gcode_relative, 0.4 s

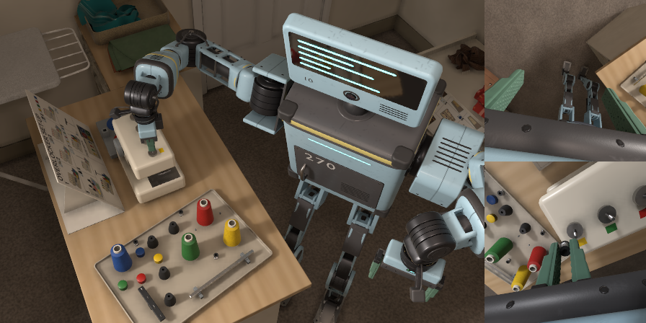R 252 -531 264, 1 1 -100, -75 -66 -1, 14. L 388 254 407, 1 -1 -100, 7 -100 1, 110. Base. Camera 961 176 1430, -54 -30 -79, -50 87 1

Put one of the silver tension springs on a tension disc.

T1 G91 G1 X-10.6 Y-11.3 Z-2.8 A0.0 B0.0 C0.1 S8.5
